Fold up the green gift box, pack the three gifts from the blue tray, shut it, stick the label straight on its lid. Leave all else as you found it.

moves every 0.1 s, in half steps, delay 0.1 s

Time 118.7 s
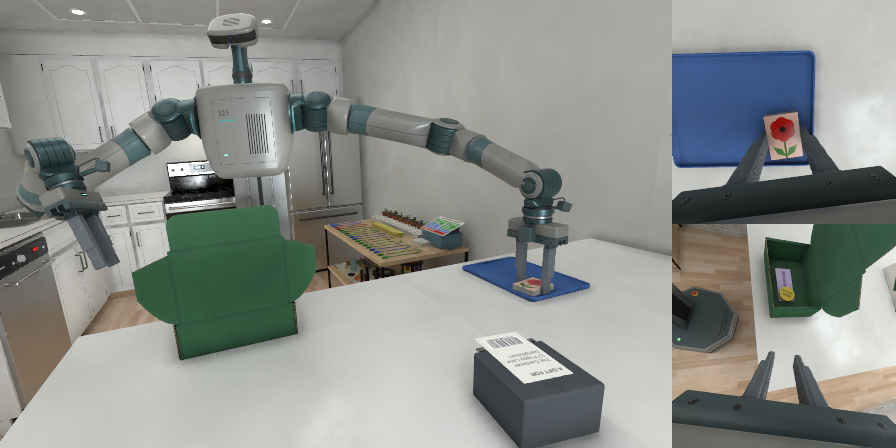C512 R369559431538591484506480402035e286526499 L619599459500600500544500410056e583500530

L498496502500500500490
hold
hold
hold
hold
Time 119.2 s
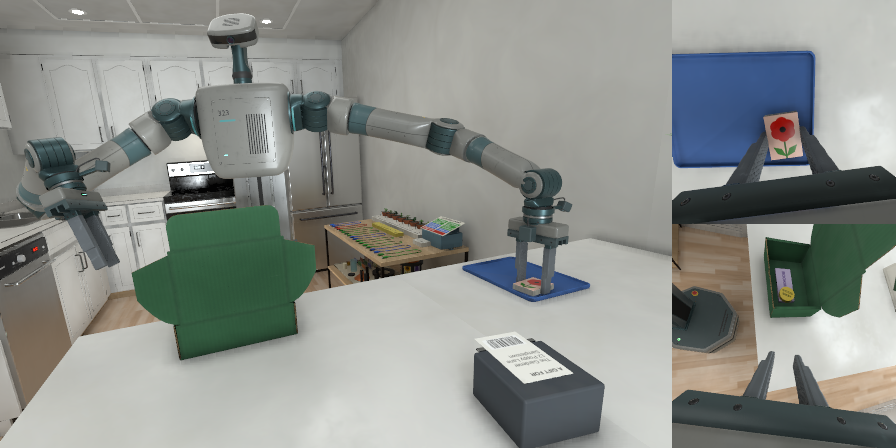C512 R369559431538591484506480402035e286526499 L619599459500600500544500410056e583500530

L496468502
L496434502
L496392502
L488366502
L460360502
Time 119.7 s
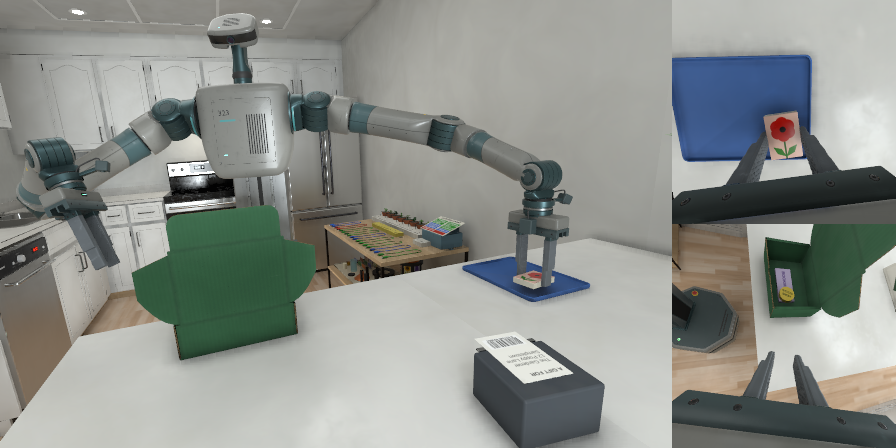C512 R369559431538591484506480402035e286526499 L619592459500600500544500410056e584496532

L422370499
L374406495500502500500e514454539
L338442493500504502500e509468526
L312472492500506502500
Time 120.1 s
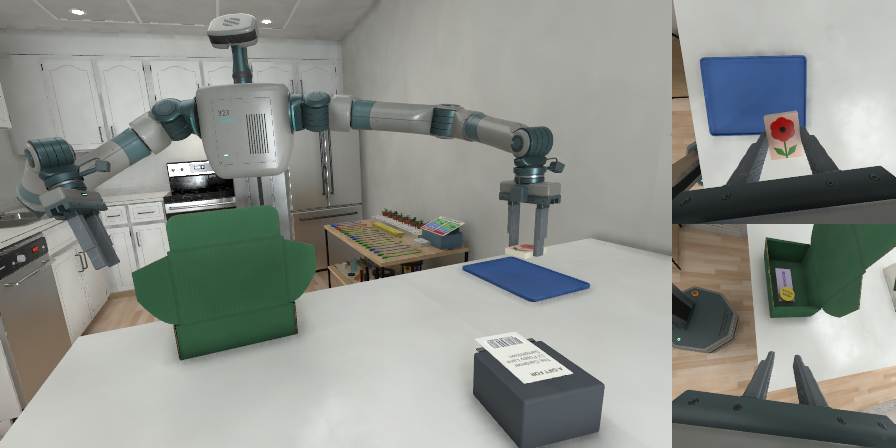C512 R369559431538591484506480402035e286526499 L610573459501600500544499410056e588487540

L302488492
L296494492502506502500
L296498494
L294500492502506502500
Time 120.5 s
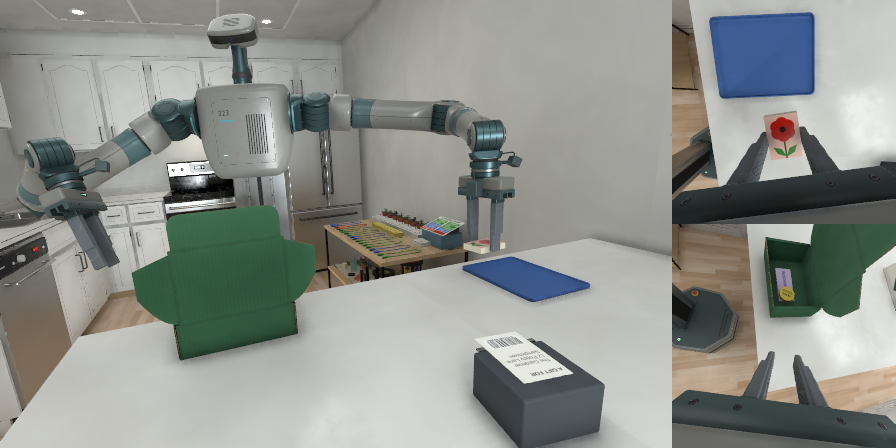C512 R369559431538591484506480402035e286526499 L582569457501600499541499409056e588485541

L296500492
L295498490500506502500e475542421
L298498492500506502500
L298498492500506502500
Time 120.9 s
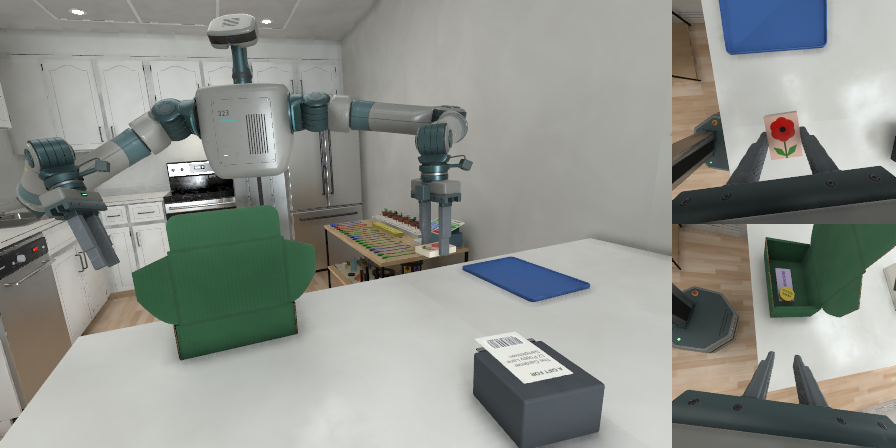C512 R369559431538591484506480402035e286526499 L551569456501600500539500408056e586490533

L298498492500506502500
L298498492
L300498492500504502500
L300498492500504502500e406560364
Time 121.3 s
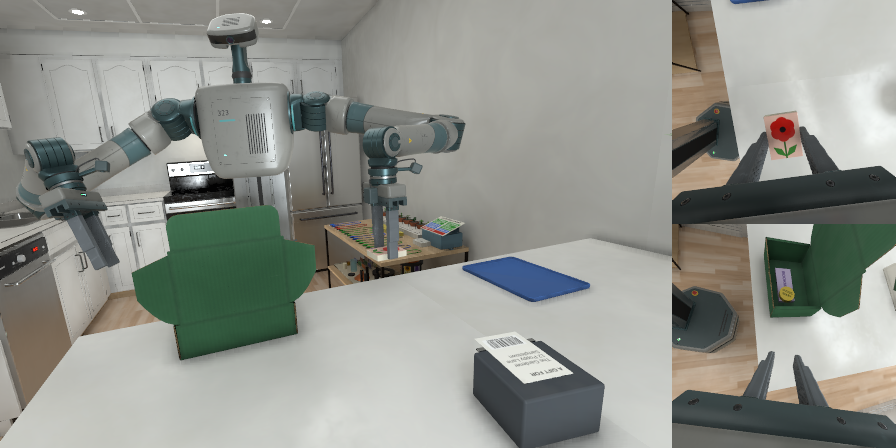C512 R369559431538591484506480402035e286526499 L521569455501600500536500407056e578499517

L301498490500506500500e392556360
L305498486e380552361
L313502480500504500500
L327506467500504502500
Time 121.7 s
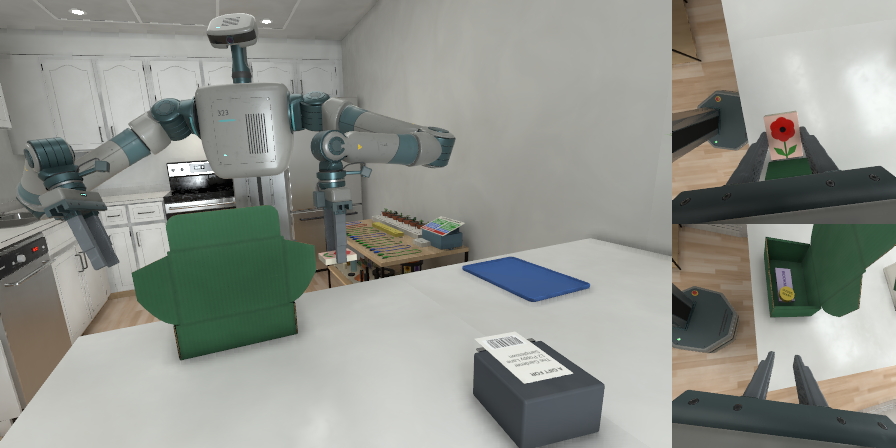C512 R369559431538591484506480402035e286526499 L491569453500600500534500406056e563508497

L340510456
L354512446
L361516438
L367518433
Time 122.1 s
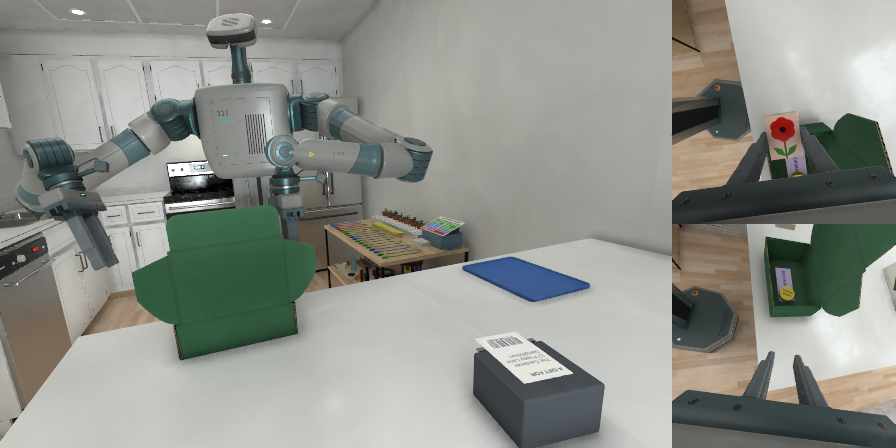C512 R368559431539591484506480402035e286526499 L465571447500600501532501405056e543514480

L377518433
L410512452
L449506472
hold
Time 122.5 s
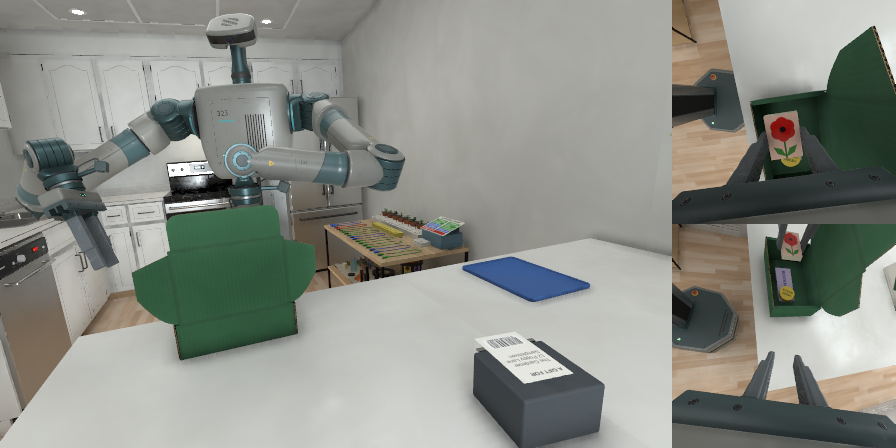C512 R368559430539591484506480402035e286526499 L445574438500600501532501405056e524516469

hold
L502498502
hold
hold
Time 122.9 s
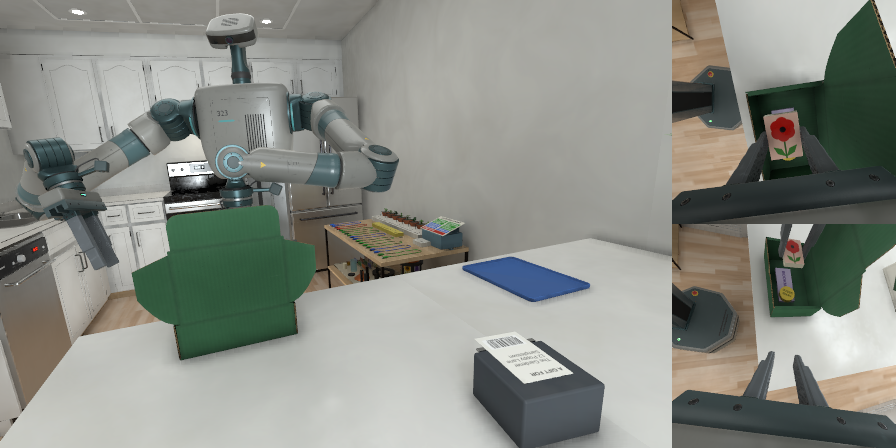C512 R368559431539591483506480402035e286526499 L443574436500600500532500405056e521517469

hold
hold
L504500502
hold
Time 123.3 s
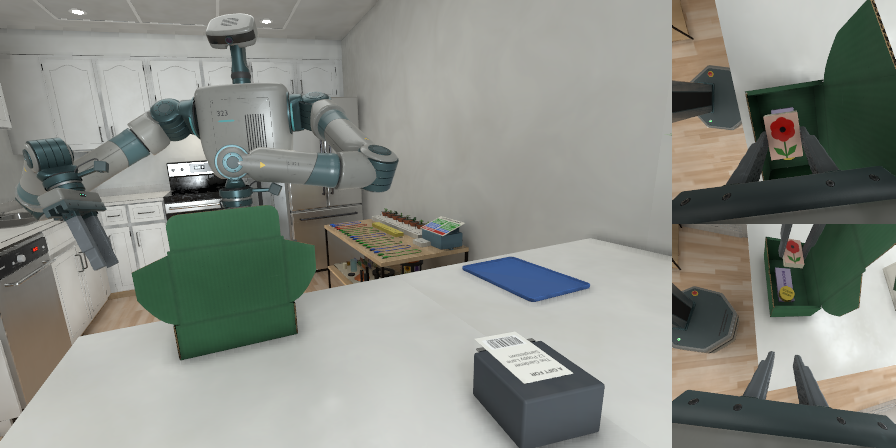C512 R368559431539591484506480402035e286526499 L443574436500600500532500405056e521517468

hold
hold
hold
L502532504
L502566504
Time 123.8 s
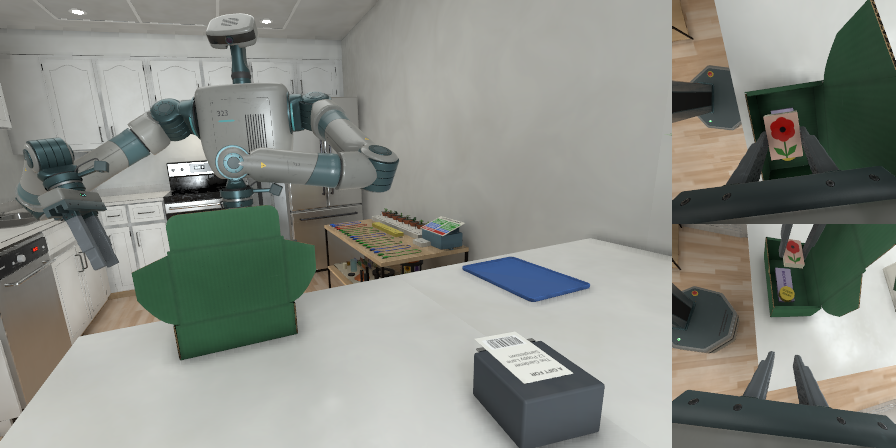C512 R368559431539591484506480402035e286526499 L443575436500600500532500405056e521517469

L502598504
L502606502
L502596502
L502576502
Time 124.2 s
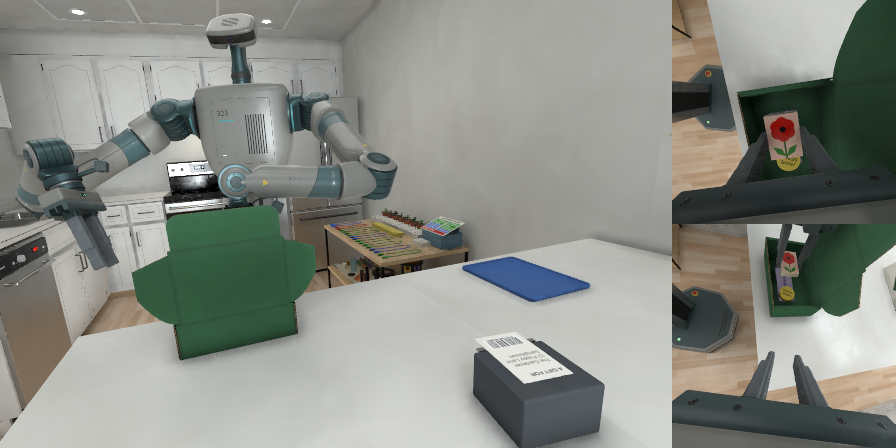C512 R368559431539591484506480402035e286526499 L443586436500600501532501405056e520522471

L502546502498502500500
hold
hold
hold
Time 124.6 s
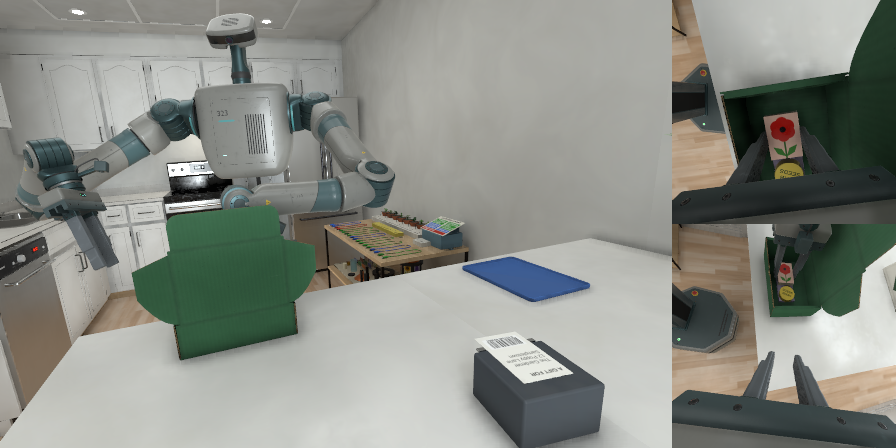C512 R368559431539591484506480402035e286526499 L443596436500600500532500405056e520527474

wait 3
L502498504
hold
hold
L502498502500500500510
L502498502500500500509
hold
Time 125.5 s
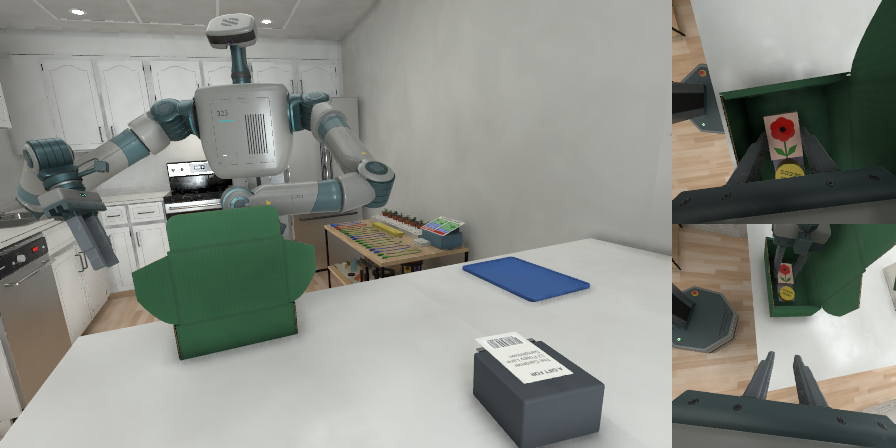C512 R368559431539591484506480402035e286526499 L443596436500600500531500405061e520527474

hold
L502486502
L502464502
L502434502
L502404502e507452476
